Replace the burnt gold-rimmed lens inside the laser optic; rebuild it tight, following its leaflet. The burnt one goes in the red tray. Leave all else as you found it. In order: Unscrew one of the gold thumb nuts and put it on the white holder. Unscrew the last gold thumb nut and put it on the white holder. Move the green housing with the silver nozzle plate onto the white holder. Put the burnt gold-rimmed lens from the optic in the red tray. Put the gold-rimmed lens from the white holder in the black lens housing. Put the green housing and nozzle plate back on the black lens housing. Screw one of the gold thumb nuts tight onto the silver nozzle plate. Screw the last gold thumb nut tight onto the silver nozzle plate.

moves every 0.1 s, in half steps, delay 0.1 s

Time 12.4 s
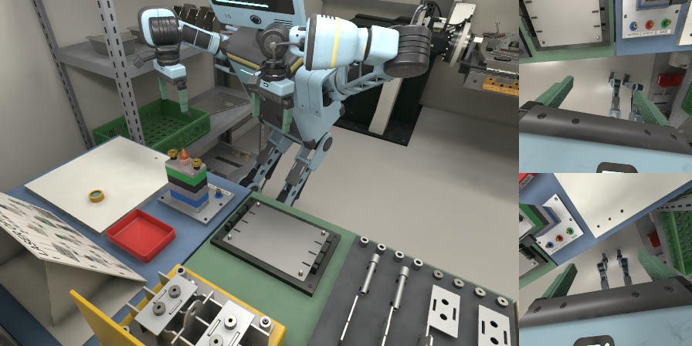C537 R434606477499600500434500575110e412563549 L510601441500600500434500575110e587549434

hold
R500494500e496504497 L500494500e501490506
R500480500e495508494 L500480500e503468514
R501462502498500501500e496500493 L501464502498500501500e504446522
R503450501e501488493 L501452502e505436524
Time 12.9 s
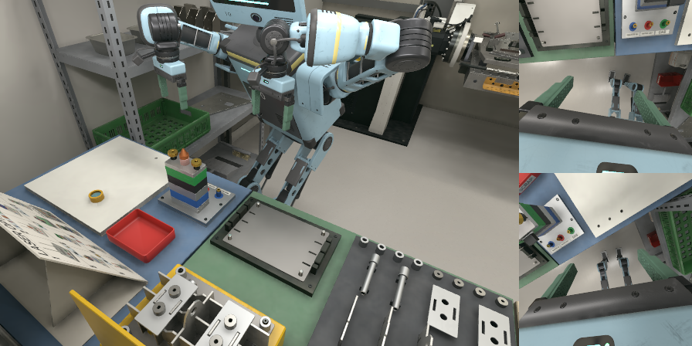C537 R434603477499600500434500575110e412564549 L510598441499600500434500575110e587546436

R503446501e505478493 L501446502e504436522
R500452500501500502500e507474496 L500452500e503442516
R500458500e508472498 L500458500500500500500e503446514
R500460500e509470500 L500460500e503448514
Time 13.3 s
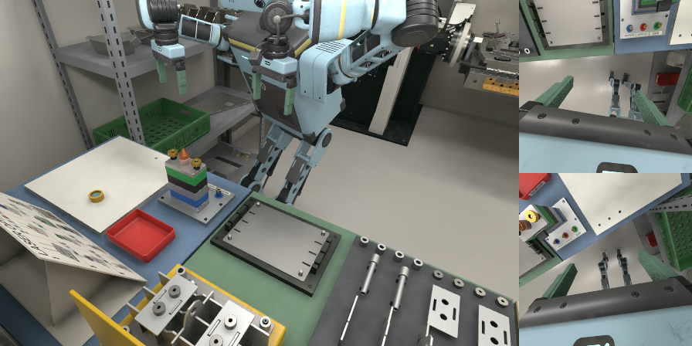C537 R435591477498600499434499575110e412560547 L510587441499600499434500575110e588533441

R500464500e507472501 L500464500e502450513
R500466500e509474500 L500466500e501450511
R499474498e510476502 L499472498e498450510
R498490496501500497500e507486501 L498486496502500499500e494456505
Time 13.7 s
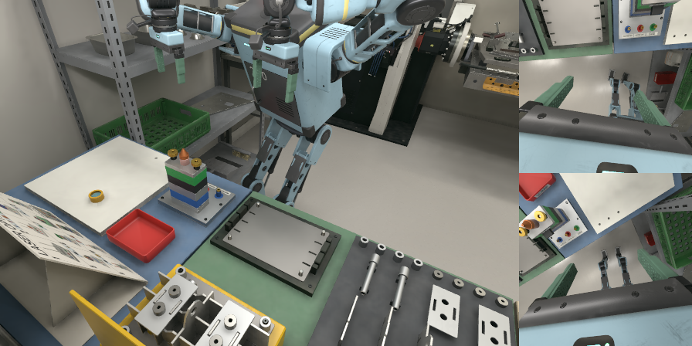C537 R435583477498600499434499575110e415553547 L510579441499600499434500575110e588521443

R499506498e503500501 L499502498
Re499508498
R498502501 L500502500
hold
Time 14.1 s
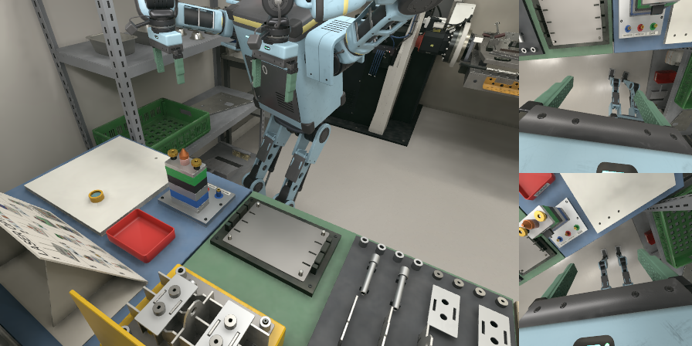C537 R434584477500600500434500575110e415553547 L510579441500600500434500575110e587516444

hold
B501501501
B503504504
B505508508
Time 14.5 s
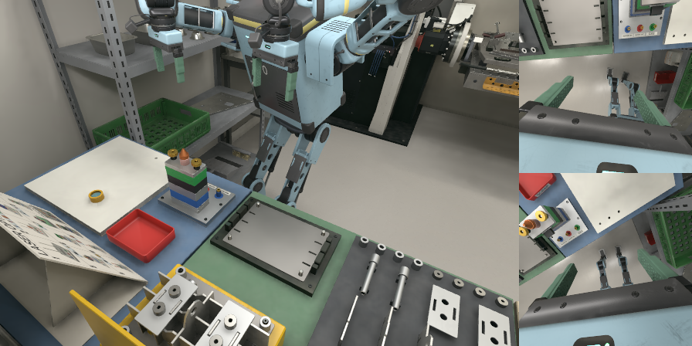C537 R434583477499600500434500575110e415553547 L510578440499600500433500575110e587516444

B509513512
B512518517
B515523521
B517527524
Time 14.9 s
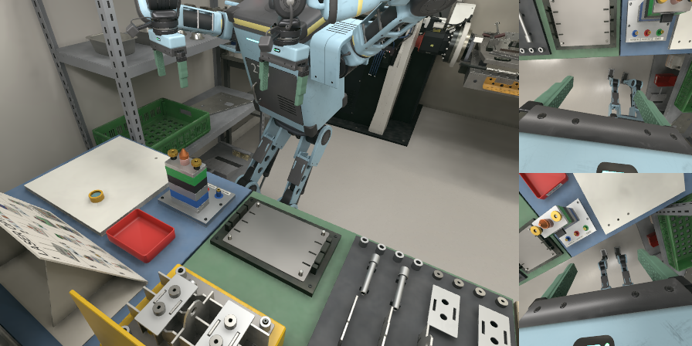C537 R439583465499600500430500572110e417552537 L516578432499600500430500572110e592516440

B519529527
B520532530
B522534532
B523536533
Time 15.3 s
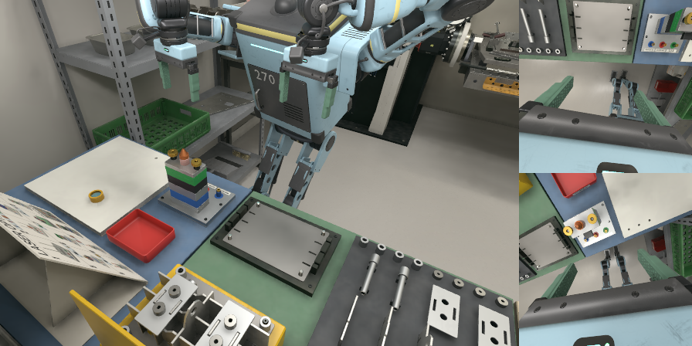C537 R450583442499600500425500566110e421552512 L530578415499600500424500565110e604516430

B524537534
B524538535
B523537535
B522536534
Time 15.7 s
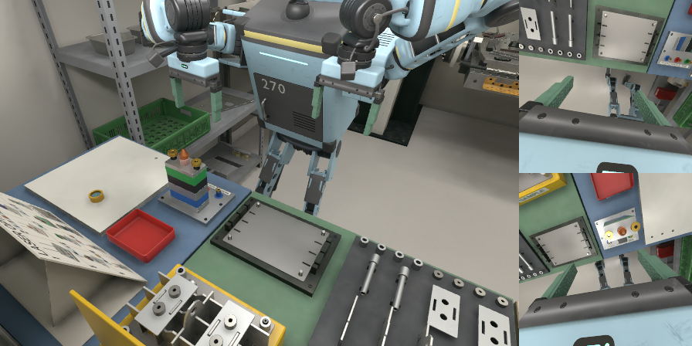C537 R466583414499600500418500557110e430552482 L548578396499600500418500557110e620516419

B522535532
B521532530
B519529528
B517526525
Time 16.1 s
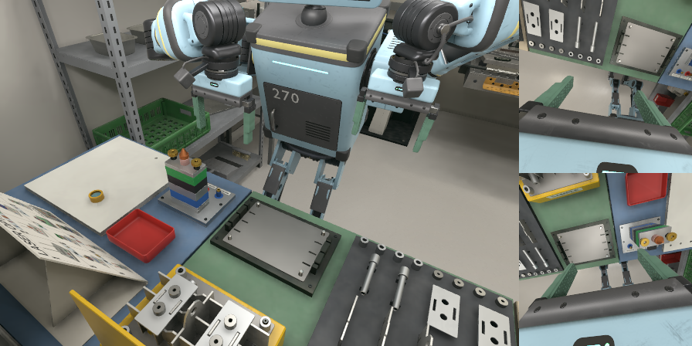C537 R484583391499600500413500549110e441552454 L567579381499600500413499549110e637516411

B515523521
B512519517
B509514513
B507509509
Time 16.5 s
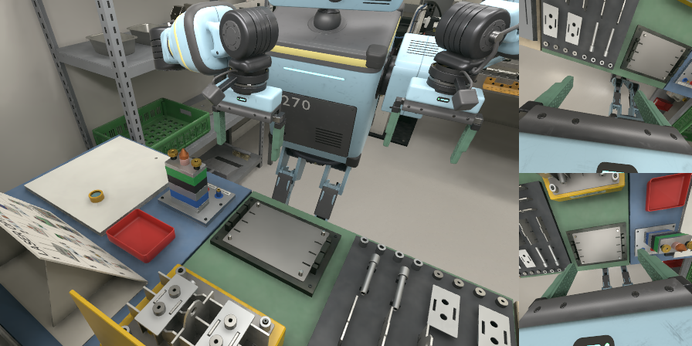C537 R496583377499600500410499544110e450552436 L580579373499600500410499543110e648516406

B504505505
hold
hold
hold
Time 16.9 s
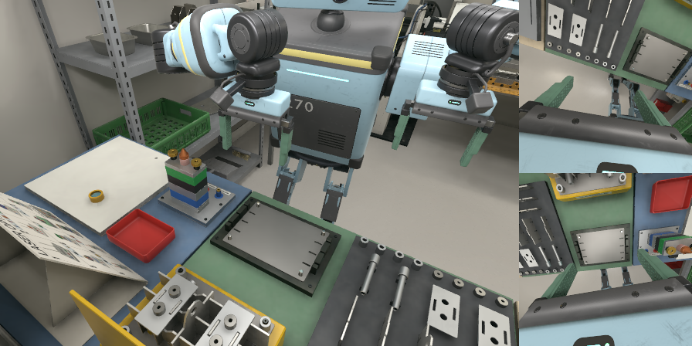C537 R498583375499600500409500542110e453552432 L582578371499600500409500542110e651516405

hold
hold
E497500
E480497
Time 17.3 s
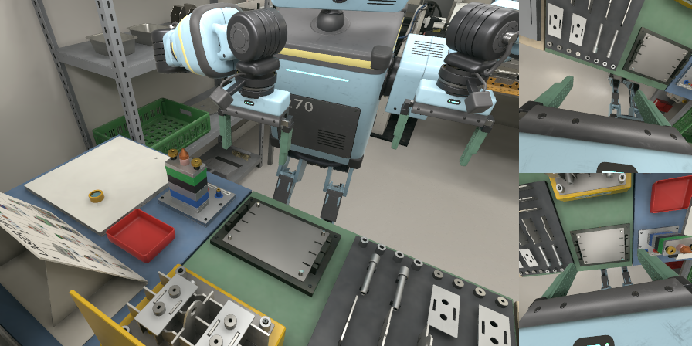C537 R498583375499600500409500542110e453552432 L582578371499600500409500542110e651516405

E450492
E416487
E388482
E373480
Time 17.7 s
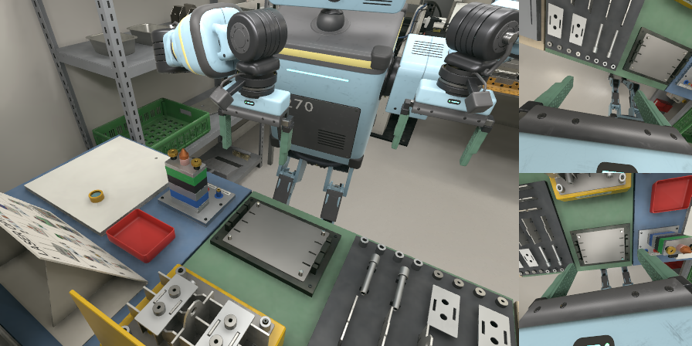C537 R498583375499600500409500542110e453552432 L582578371499600500409500542110e651516405

E374480
E391483
E422488
hold
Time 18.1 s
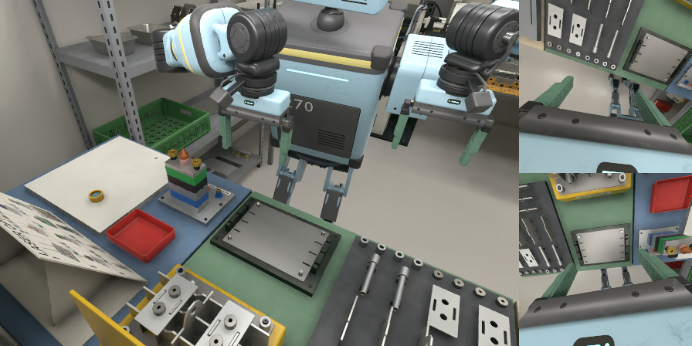C537 R498583375499600500409500542110e453552432 L582578371499600500409500542110e651516405

hold
hold
hold
hold
hold
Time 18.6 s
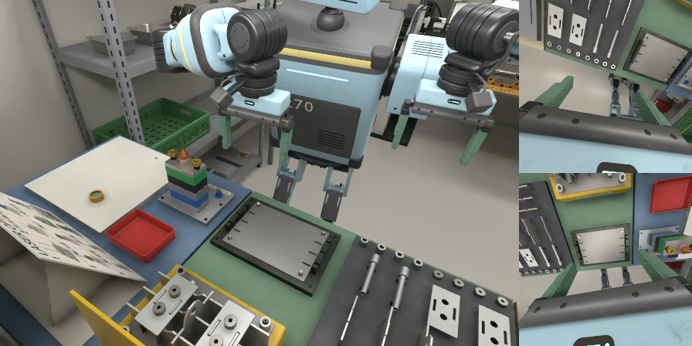C537 R498583375499600500409500542110e453552432 L582578371499600500409500542110e651516405

hold
R500496500500506500500
R500492500500516500500e499480507
R499486502500528500500e501460511
R495482504500542500460e502454514
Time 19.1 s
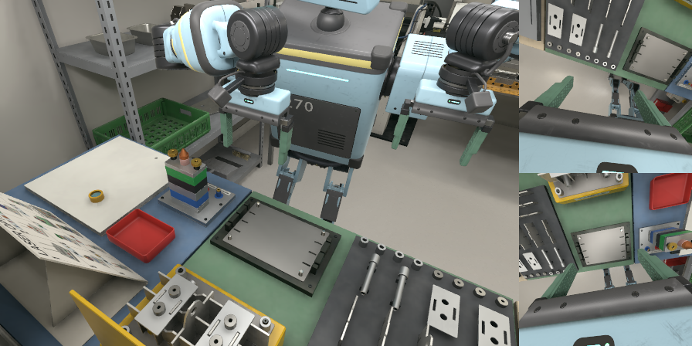C537 R498582375499600500413500550110e453551432 L582578371499600500409500542110e651516405

R489490511500560500460e489472517
R481500521500572500460e474484523
R472512529501582498460
R467506533500592500465
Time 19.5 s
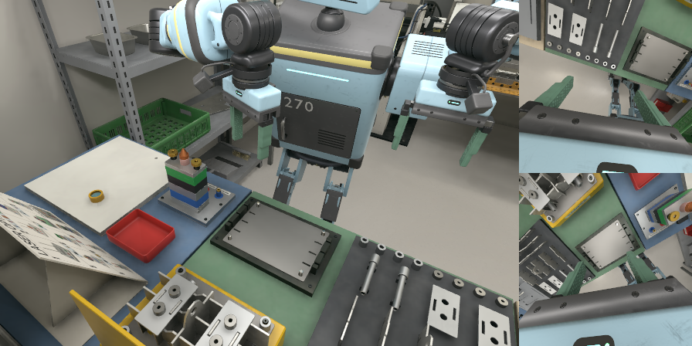C537 R495581378499600500446500584067e450544436 L582579371500600500409500542110e651516405

R467510535500594500500
R467512535500594500500
R466512534500596500500
R466512534501596498500e465488539
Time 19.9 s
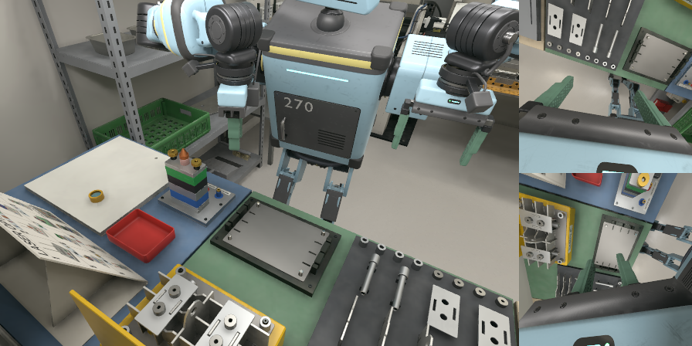C537 R488583386499600499515501599039e441543443 L582578371499600500409500542110e651516405

R467512535501594498500e466488540
R467512535500594500500e471488541 Le499494502
R467514535502596501500
R467510535502596501500
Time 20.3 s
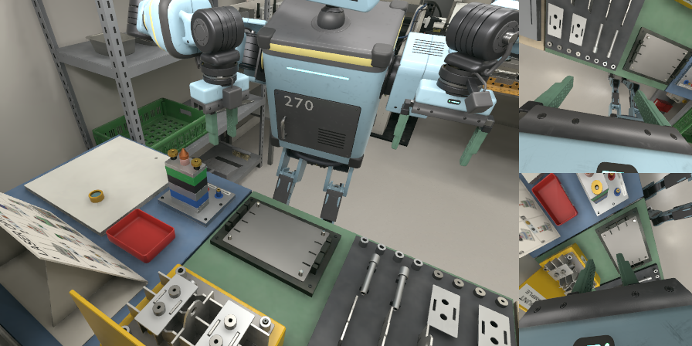C537 R480586394500600499577501564039e434541452 L582578371500600500409500542110e651515405

R467510533500594500500
R466512534500594500500
R467512535500596500500e478490544
R469512534500596500500e479490547
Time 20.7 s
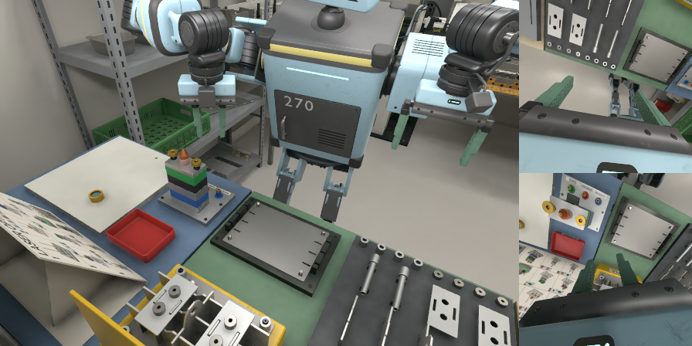C537 R473589401499600500600501497039e428540461 L582578371499600500409500542110e651515405

R467512535501594498500e481494544
R466510534500594500500e483492545
R466512534502594501500
R469512534503596500500
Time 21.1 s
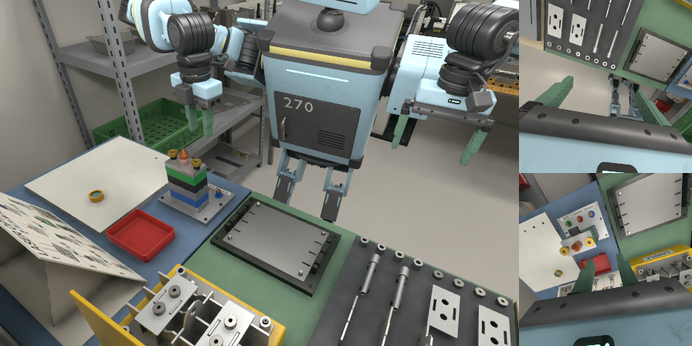C537 R466591409500600499573500432039e424538472 L582578371499600500409500542110e651516405

R472518529501596498500
R476522524500594500500
R486528515502586501500e495496519
R495534506502578501500e501494506
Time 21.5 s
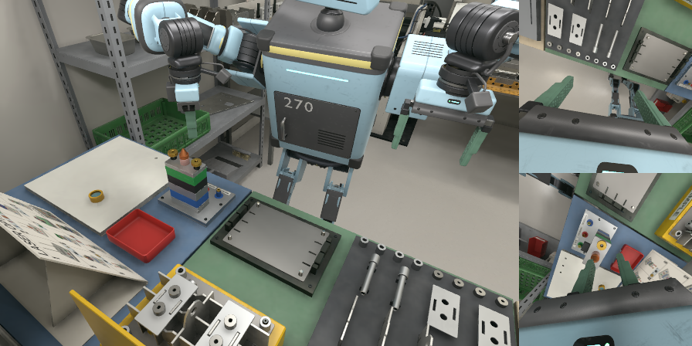C537 R460596415500600500510500401039e420539480 L582578371499600500409500542110e651516405

R499532502502564501500
R500528500500548500500
R500526500500528500500
R500526500500510500500
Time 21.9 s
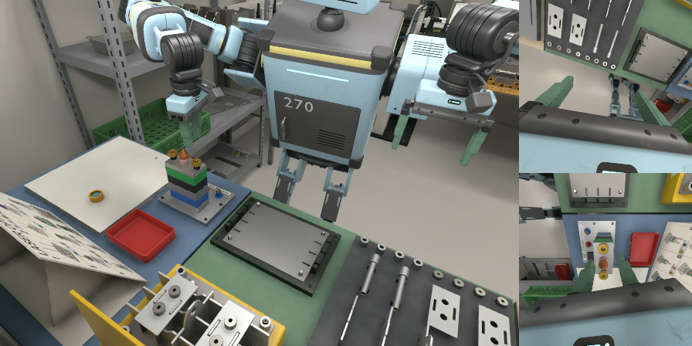C537 R460603415500600500467500406039e420539480 L582578371499600500409500542110e651516405

R500522500
R500516500500500500500
R500510500
hold
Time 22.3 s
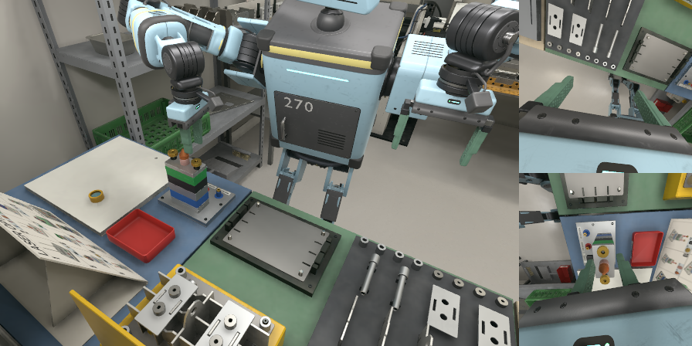C537 R460607415500600500465500406039e420540479 L582578371499600500409500542110e651516405

hold
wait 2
R499508502
R500518503
R501532506
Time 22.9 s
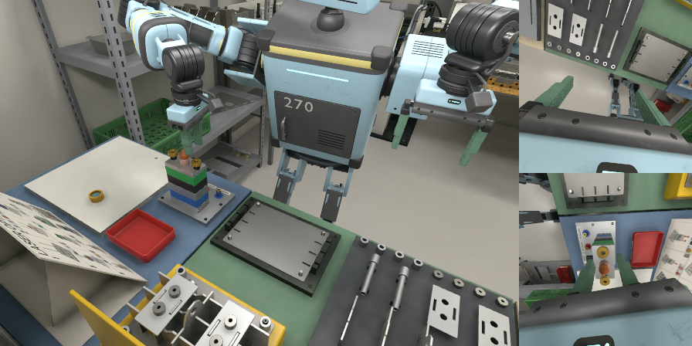C537 R460608416500600500465500406039e419541479 L582578371499600500409500542110e651516405

R499544507
R499548507
R501542506e497508498
R500532503
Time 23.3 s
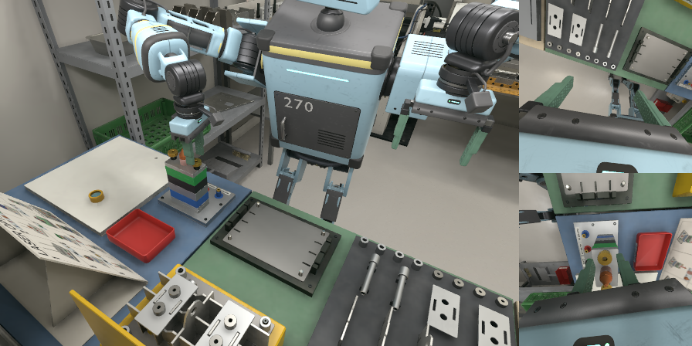C537 R460618417500600500465500406039e418545479 L582578371499600500409500542110e651516405

R500520500
R500510500
hold
hold
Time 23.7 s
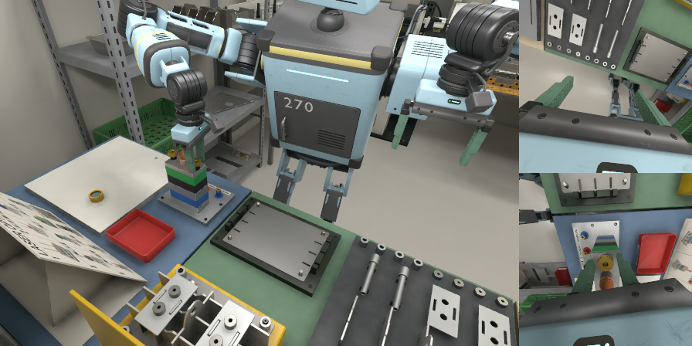C537 R460621417500600500465500406039e418546478 L582578371499600500409500542110e651516405

hold
R500500500500498500461
R500500500500490500500
R500500500500454500500
R500500500500418500500
R500500500500402500500e498506499
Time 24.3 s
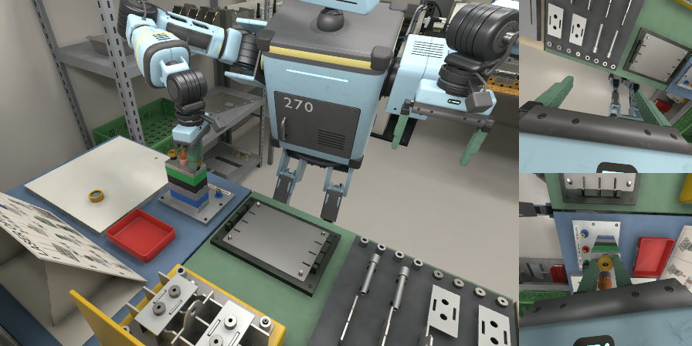C537 R460621417500600500480500402026e418546478 L582578371499600500409500542110e651516405

R500500500500398500500
R502500501498396499500
R502500501498398499500e498506503
R502500501500398500500
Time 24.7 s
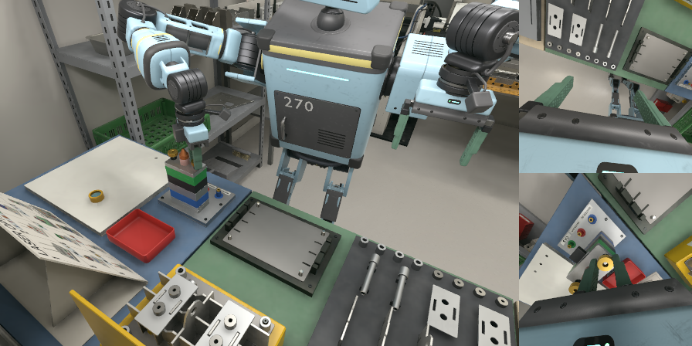C537 R460621417500600500553500416026e417549478 L582578371499600500409500542110e651515405

R502500501500398500500
R502500501500398500500
R502500501500398500500e496508502
R502500501500398500500
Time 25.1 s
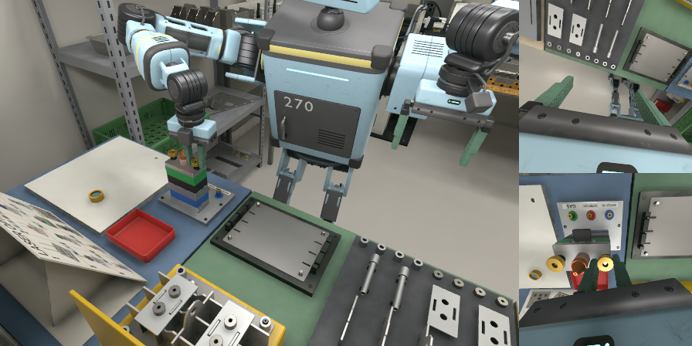C537 R460621417499600500597501477026e416550478 L582578371499600500409500542110e651515405

R500500503500398500500e496504505
R499500502500398500500
R499500502501398498500
R500500500501398498500e497508500
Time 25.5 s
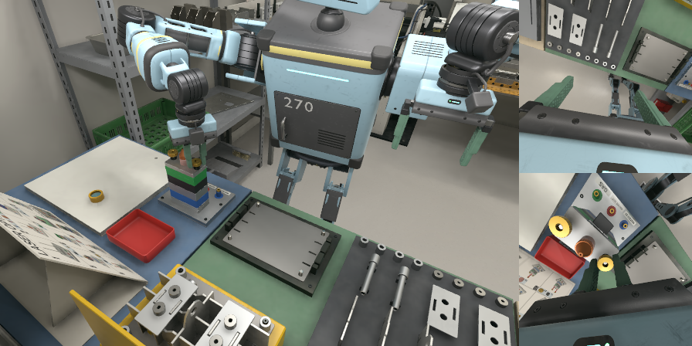C537 R460621417499600500586501552026e416552478 L582578371499600500409500542110e651516405

R500500500500398500500
R499500502500396500500e499504502
R499500502500398500500
R500500500500398500500
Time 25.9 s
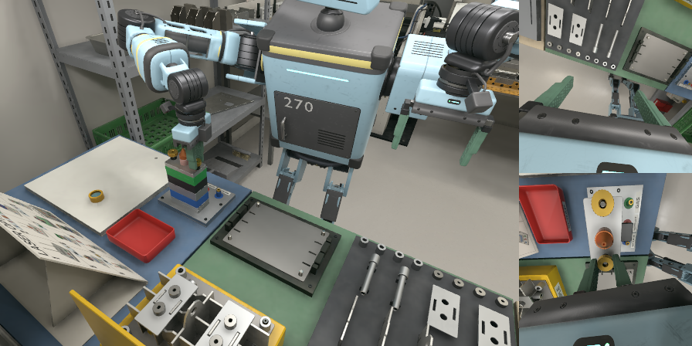C537 R460621417499600500524501597026e416553478 L582578371499600500409500542110e651516405

R500500500500398500500e499502502
R500500500500398500500
R500500500500398500500
R500500500500398500500
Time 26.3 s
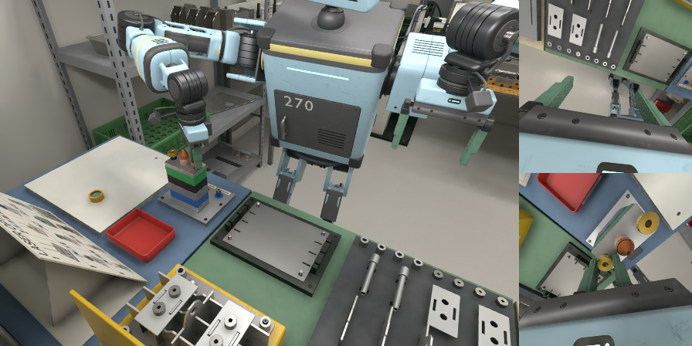C537 R460621417499600500449500586026e415554478 L582578371499600499409500542110e651515405

R500500500500398500500e499500502
R500500500500398500500
R500500500500398500500
R500500500500398500500
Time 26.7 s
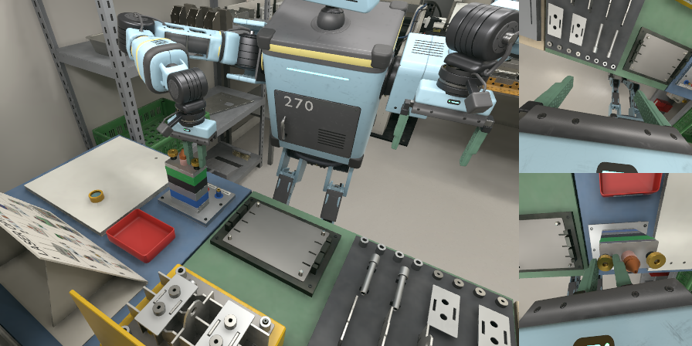C537 R460621417499600500404500526026e415556478 L582578371500600500409500542110e651515405

R500500500500404500500e500500500
R501500498500440500500
hold
hold
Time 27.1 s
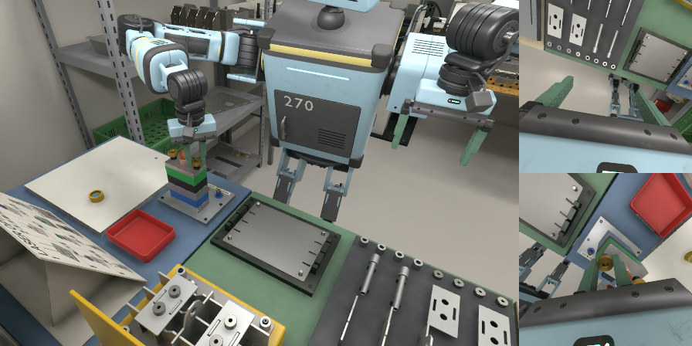C537 R460621417499600500407499463026e415556478 L582578371499600500409500542110e651515405

R501500498500500500500
R500500500500508500510
R500500500500546500506
R500500500500588500500
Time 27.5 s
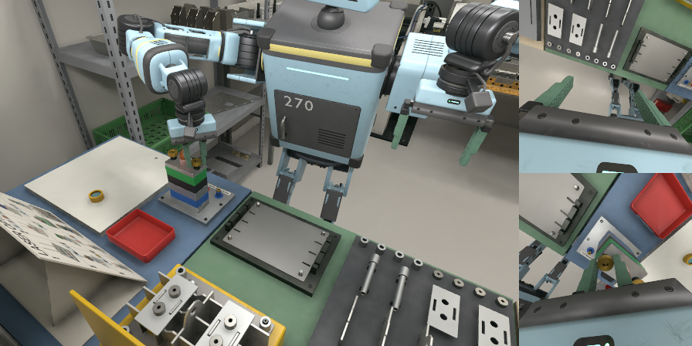C537 R460621417500600500407499464036e415557478 L582578371499600500409500542110e651515405

R500500500500606500500e501496498
R500500500500608500500
R500500500500610500500e503488500
R500498500500610500500
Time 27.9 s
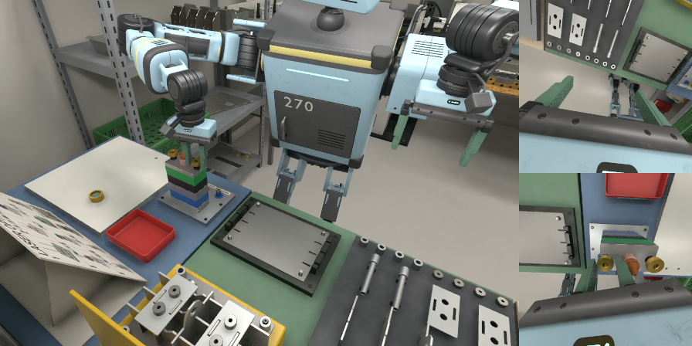C537 R460621417499600500407500536032e415556478 L582579371500600500409500542110e651516405

R500500500500610500500
R500502500501610498500e501496498
R500500500500610500500
R500500500500610500500
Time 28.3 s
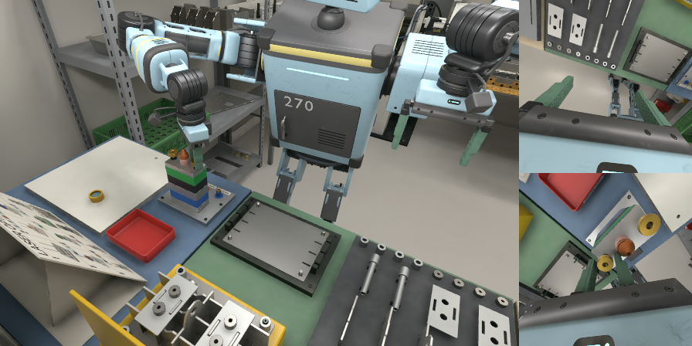C537 R460621417500600500464500593032e415554478 L582578371500600500409500542110e651515405

R500496500500608500500e500492503
R500500500500610500500
R500500500500610500500e503490500
R500500500500610500500
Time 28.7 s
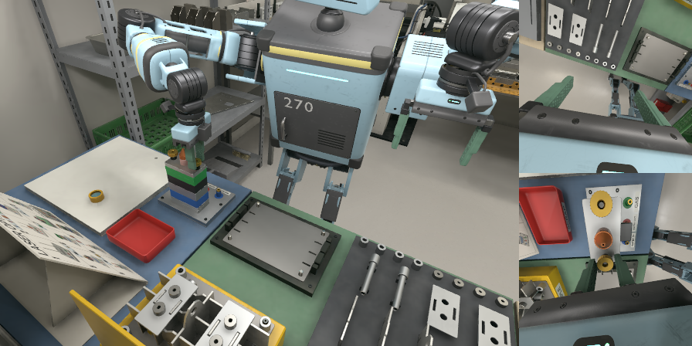C537 R460621417500600500545500589032e416553478 L582578371499600500409500542110e651516405

R500500500500610500500
R500502500500610500500e501488498
R500500500500608500500
R500498500500608500500
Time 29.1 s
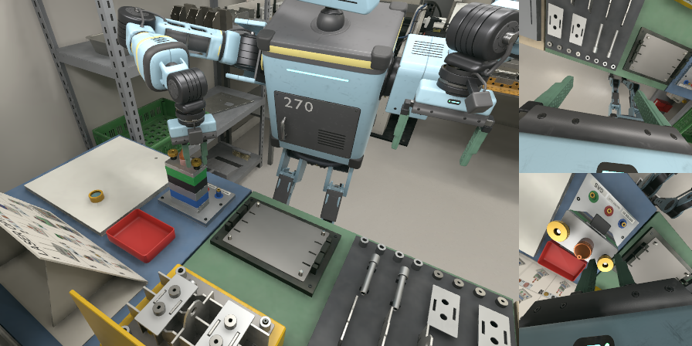C537 R460621417500600500597500526032e416551478 L582578371499600500409500542110e651516405

R500500500500610500500e504492498
R500500500500610500500
R500500500500610500500e505490496
R500502500501610498500
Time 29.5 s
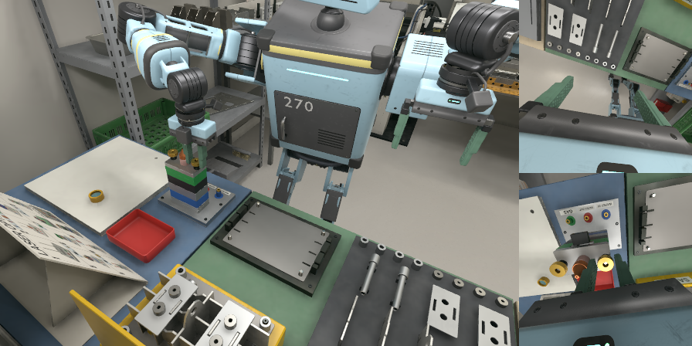C537 R460621417500600499584500446032e417549478 L582578371499600500409500542110e651515405

R500500500500610500500e505490496
R499500502502608501500
R500498500500608500500e506486499
R500500500500602500500
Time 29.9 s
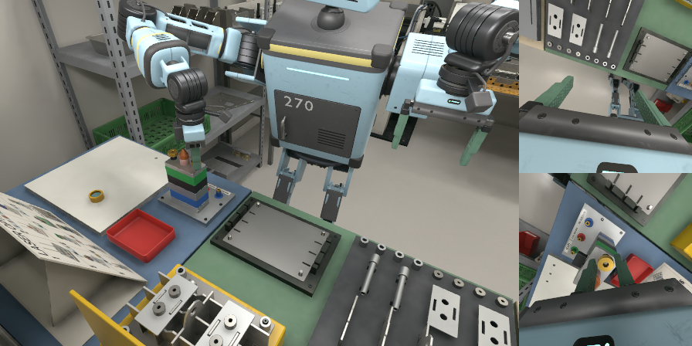C537 R460621417499600500517500401032e417547478 L582578371499600500409500542110e651515405

R500500500500564500500
R498498499500514500468
R500502500500456500500
R500500500500412500500e497508500
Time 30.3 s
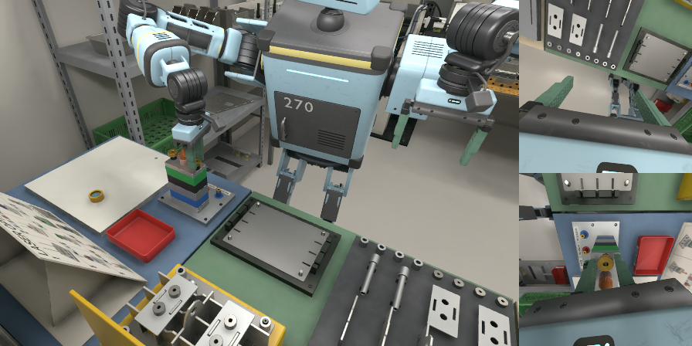C537 R460621417499600500470499404028e418546478 L582578371499600500409500542110e651516405

R500500500500394500500
R500500500500390500500e497508500
R500500500500390500500
R500500500500390500500
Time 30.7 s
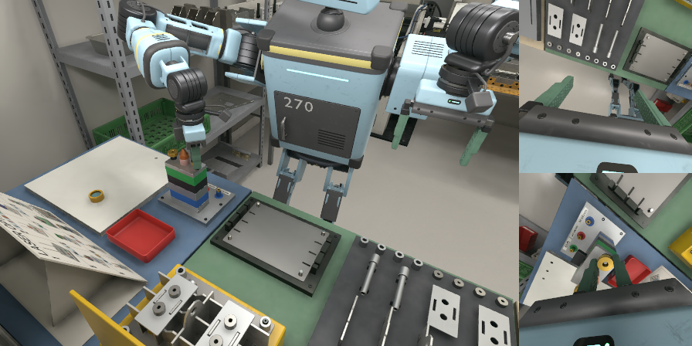C537 R460621417500600500542500409027e417548478 L582578371499600500409500542110e651516405

R500500500500390500500e499504502
R500500500500390500500
R500500500500390500500
R500500500500390500500
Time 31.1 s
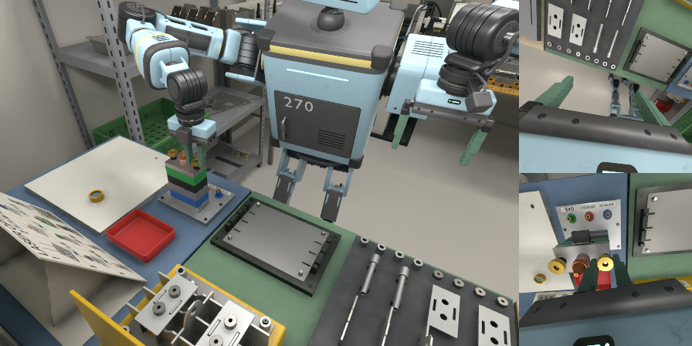C537 R460621417500600500596500471027e417550478 L582578371499600500409500542110e651515405

R500500500500390500500e497508500
R500500500500390500500
R500500500500390500500e498502503
R500500500500392500500
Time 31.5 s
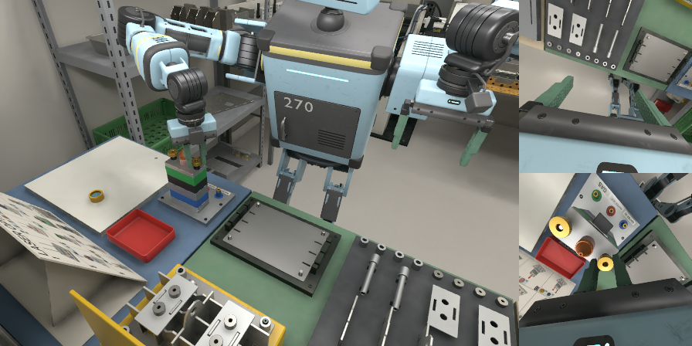C537 R460621417499600500586501551027e416552478 L582578371499600500409500542110e651516405

R500500500500390500500
R500500500500390500500e498508499
R500500500500390500500
R500500500500390500500e498504503
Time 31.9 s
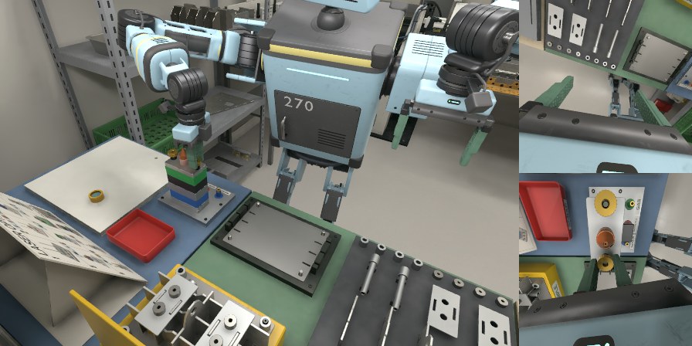C537 R460621417499600500520500598027e416553478 L582578371500600500409500542110e651515405

R498500499500390500500 Le501500498
R498500499500390500500
R498500499500392500500e497508500
R498500499500390500500
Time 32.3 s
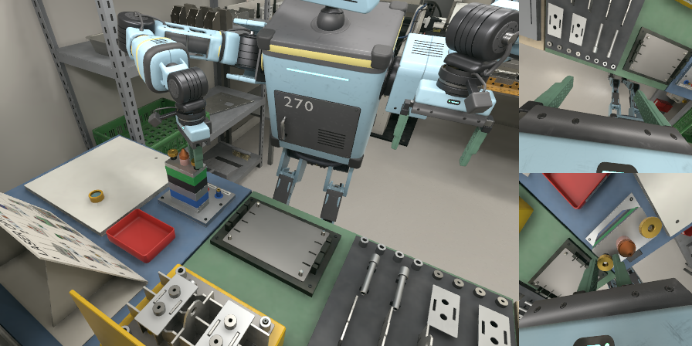C537 R460621417499600500441500581027e415555478 L582579371500600500409500542110e651516405

R498500499500390500500e500502500
R500500497500390500500
R500500497500390500500
R501500498500398500500e499502502
